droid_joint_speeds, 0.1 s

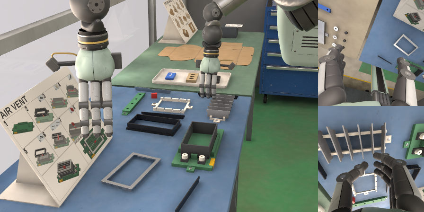R joints 91 79 -124 110 -55 -3 28, 377 -408 85, 0 15 -99, -1 99 15, 12, tips 0 -16 145, 23 14 146, 0 14 146, -23 14 147. L joints -35 128 28 111 -66 23 -114, 477 392 325, -1 1 -100, 34 -94 -1, 126, tips 0 76 145, 23 -74 147, 0 -74 147, -23 -74 147. Torso joints 891. Base. Camera 123 1136 679, 26 -88 -38, -96 -28 -2

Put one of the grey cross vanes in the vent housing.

[0.00, -0.01, 0.00, -0.01, 0.00, 0.01, 0.00, 0.90, 0.000, 0.000, 0.000, 0.000, 0.000, 0.000, 0.000, 0.000, 0.000, 0.000, 0.000, 0.000, -0.01, 0.01, 0.00, -0.01, 0.00, 0.00, 0.00, 0.00, 0.000, 0.000, 0.000, 0.000, 0.000, 0.000, 0.000, 0.000, 0.000, 0.000, 0.000, 0.000, 0.000, -0.129, 0.146, 0.00]
